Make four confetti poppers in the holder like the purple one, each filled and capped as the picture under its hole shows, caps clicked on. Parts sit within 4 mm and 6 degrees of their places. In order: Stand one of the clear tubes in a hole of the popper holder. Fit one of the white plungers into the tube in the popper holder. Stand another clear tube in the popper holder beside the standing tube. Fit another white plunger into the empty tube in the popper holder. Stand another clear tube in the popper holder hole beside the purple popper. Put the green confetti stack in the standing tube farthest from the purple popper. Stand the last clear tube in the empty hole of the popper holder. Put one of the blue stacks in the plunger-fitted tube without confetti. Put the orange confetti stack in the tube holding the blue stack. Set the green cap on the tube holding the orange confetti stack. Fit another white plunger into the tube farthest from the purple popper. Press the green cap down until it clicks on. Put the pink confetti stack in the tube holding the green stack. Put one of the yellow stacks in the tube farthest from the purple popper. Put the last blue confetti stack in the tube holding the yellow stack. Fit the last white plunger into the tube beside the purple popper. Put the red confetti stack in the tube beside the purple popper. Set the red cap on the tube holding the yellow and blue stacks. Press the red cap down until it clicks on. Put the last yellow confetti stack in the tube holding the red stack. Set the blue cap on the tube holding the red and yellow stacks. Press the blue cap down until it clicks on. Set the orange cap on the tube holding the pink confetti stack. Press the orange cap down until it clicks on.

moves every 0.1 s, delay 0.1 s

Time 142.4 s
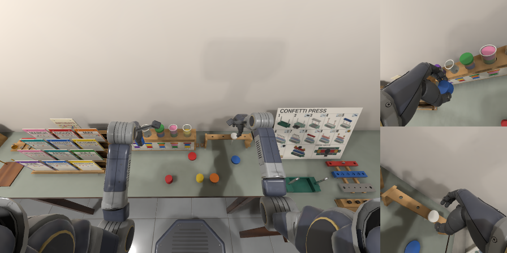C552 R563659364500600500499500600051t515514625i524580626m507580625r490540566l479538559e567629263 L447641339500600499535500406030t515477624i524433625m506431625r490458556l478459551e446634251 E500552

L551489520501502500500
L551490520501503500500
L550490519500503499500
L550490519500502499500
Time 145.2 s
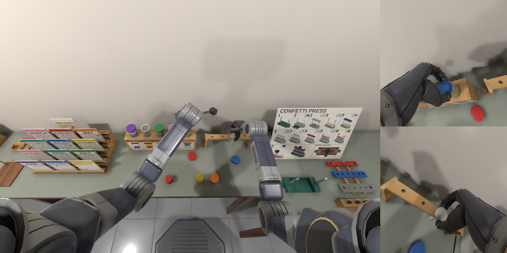C552 R562671364500600500499500600034t515520625i524568626m507570625r490540566l479538559e566631261 L497649364500600500526500404030t515477624i524433625m506431625r490458556l478459551e459623278 E500552

R500497499t501512498i499492498m500497498r500500498l500501498 Lt501492498i499503499m500504499
R500494498t501513498m500496498r500500497l501500497 Lt500499500i500501500m500501500
R500484498l501501497 L499498499t500501500i500499500m500499500
R499469499r500500497l501501497 Lt500502500i500497500m500497500
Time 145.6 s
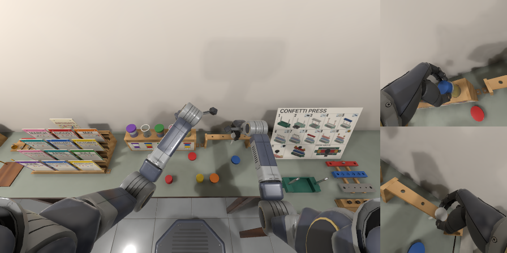C552 R562670364500600500499500600032t515521624i524567625m507569625r490540564l479539558e566630261 L497649363500600500526500404032t515478624i524432625m506431625r490458556l478459551e459623278 E500552

R499456499r500500497 L499496499t500503500i500496500m500496500
R499449499l500500498 L500494499t500506500i500492500m500493500r500501502l500501501
R496445499t501512498i499492499r500500497l500500498 L498490496500501500500t500506500i500492500m500494500r500502503l501502502
R489446499t501514497i499491498m499495498l500500498 L495484490500503500500i500493500m500495500r500501506l501502505
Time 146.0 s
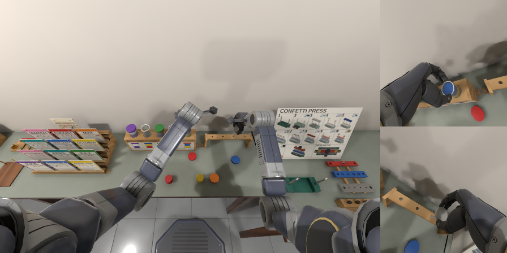C552 R562652364500600500500500600032t515521624i524567625m507569625r490540561l479540555e567629265 L497648364500600500526500404040t515482625i524428625m506426625r490458557l478459551e459623279 E500552

R478451499t502515497m499494498r500501497l500501498 L490487480500504500500
R466459499500500500500l500501498 L485499468500506500500r500500503
R455469498 L481512459500508500500r500500502l500500502
R448480498r499501499l500501499 L480520457500509500500r500500502
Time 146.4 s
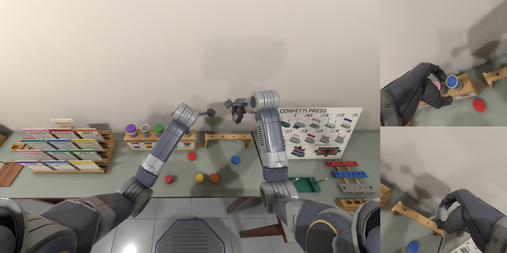C552 R553631364500600500500500600031t514522624i524567626m506569625r490541557l479541552e568624275 L494644355500600500520500402050t515486624i524421625m506421625r490460562l479461556e455627272 E500552

R445487499 L481524458500509500500r500500502l500500502
R445492499 L481525458500509500500r500500502
R445493499r500502499 L481526458500509500500r500500502l500500502
R445493499 L482526459500509500500
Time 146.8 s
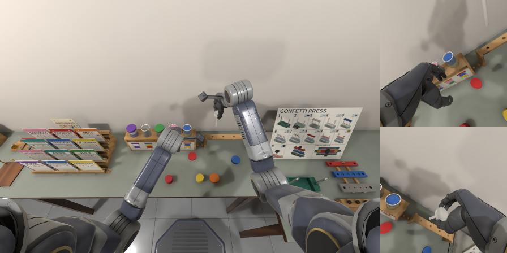C552 R530625364500600500500500600031t514522624i524567626m506568625r490542557l478542551e562620283 L486654337500600500506500400050t515486624i524421625m506421625r490460565l478461558e448634249 E500552

R445493499 L483527460500509500500
R445493499 L483530461500509500500
R445493499 L485532465500508500500l501500500
R445493499 L489534473499507500500
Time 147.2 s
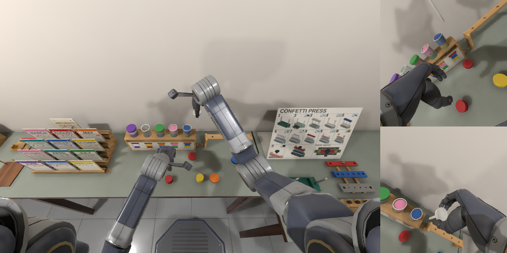C552 R505622364500600500500500600031t514522624i524567626m506568625r490543556l478542551e551615291 L478666320500600501492501400050t515486624i524421625m506421625r490460566l478461559e445633223 E500552

R445493499 L492530482499505500500
R445493499 L496521491500503500500
R446493499 L499512496
R446493499 L501505498500501500500
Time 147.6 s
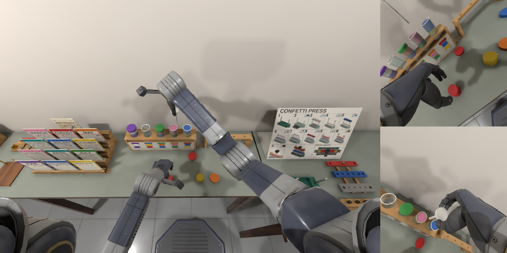C552 R481619364501600500500500600031t514522624i524567626m506568625r490543556l478542551e536606297 L474679311500600500484500401050t515486624i524421625m506421625r490460566l479461559e444629212 E500552

R446494499 L501501499
R446497499
R451504499
R460515499
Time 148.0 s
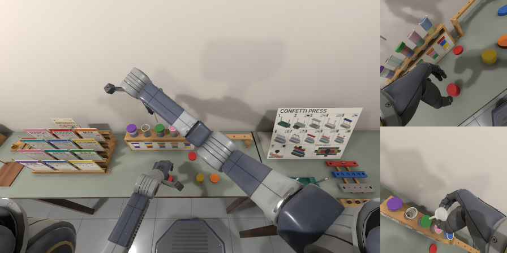C552 R456617364501600500500500600031t514522624i524567626m506568625r490543556l478542551e519593297 L474680311500600500483500401050t515486624i524421625m506421625r490460566l479461559e444629211 E500552

R474519499
R489515499
R499508499
R502503499
